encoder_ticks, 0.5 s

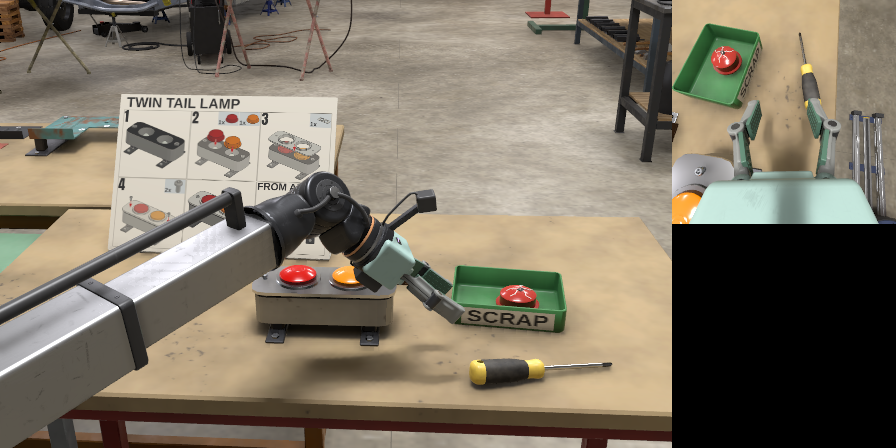R joints 36 96 178 178 -37 -61 -128, 737 -650 100, 13 -76 -64, -99 -17 0, 60. Torso joints 550. Camera -182 -587 604, 92 9 -39, 9 -100 -2
2458,3141,178,178,1622,1352,594,60,550

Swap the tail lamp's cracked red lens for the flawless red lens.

2530,3109,178,178,1666,1457,511,60,550
